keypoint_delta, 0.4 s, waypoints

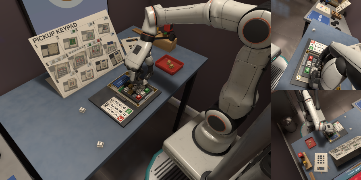R 45 610 631, 21 98 -5, -77 14 -62, 3, tips 25 49 155, 26 83 157, 9 64 89, -14 60 80, -31 59 73. Base. Camera 1542, 1 73 69, 100 -1 0

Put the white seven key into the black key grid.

R451514457499500502509499505t501509496i502492496m500500500r500500500l501500501 B500500500
